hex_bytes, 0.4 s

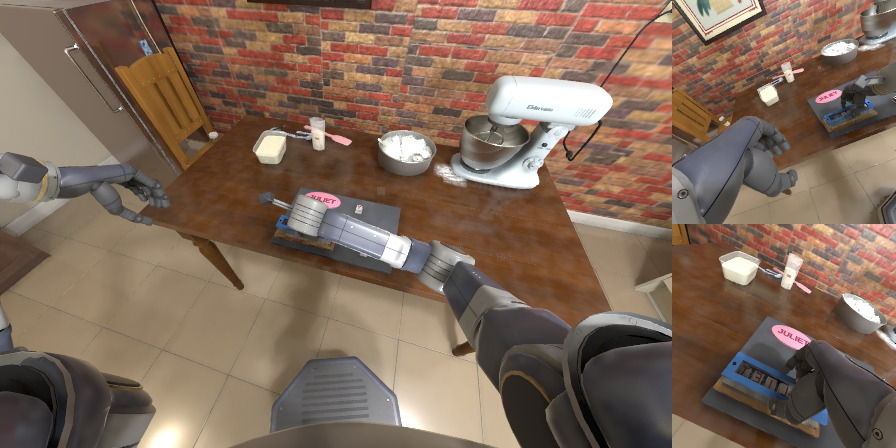R -91 536 413, -27 96 7, 28 1 96, 25, tips 15 19 124, 15 73 125, 6 44 66, -10 42 59, -22 40 54. L -366 340 298, 26 97 -2, -20 3 -98, 30, tips 15 -24 124, 21 -69 125, 4 -69 125, -12 -70 122, -28 -72 109. Base. Camera 601, 0 79 61, 100 0 0

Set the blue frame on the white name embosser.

7DB7FF89D800800800E53800800800800800800800800800800800800800800800800800800800800800AF7800800800800800800800800800800800800800800800800800800
